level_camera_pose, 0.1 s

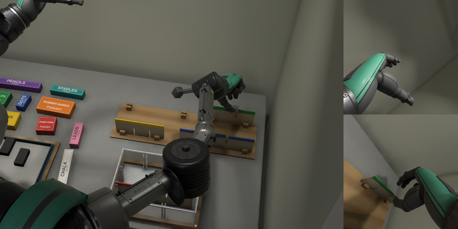R 198 1056 945, 44 90 -2, 17 -6 98, 35, tips 15 22 124, 23 71 126, 6 72 125, -10 40 66, -21 39 60. L -196 602 887, 98 -12 15, 17 23 -96, 96, tips 15 12 123, 21 -106 124, 4 -106 125, -13 -107 122, -28 -104 102. Camera 1158, 1 76 65, 100 -2 0
R550764486544590498517494598035t500500500i500500500m500500500r500500500l500500500 L451651472598488515517523404096t500500500i500500500m500500500r500500500l500500500

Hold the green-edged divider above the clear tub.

R550764486543590496517496598028t500503500i500495500m500496500
